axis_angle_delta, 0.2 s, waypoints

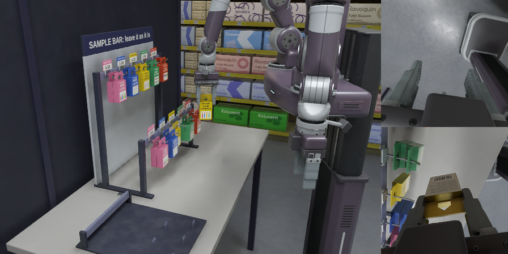R 364 -168 1095, 0 -1 -100, -100 -9 0, 52. L 135 420 1070, 0 0 -100, 0 -100 0, 66. Base. Camera 416 1184 1480, 1 -94 -35, -100 -1 1

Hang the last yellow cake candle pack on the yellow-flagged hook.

right position: 1.6 3.2 -2.4; rotation: 0.02 0.01 1.00 25.0; gripper: 5.0
left position: 0.0 0.0 0.0
base: 0.0 0.0 0.0
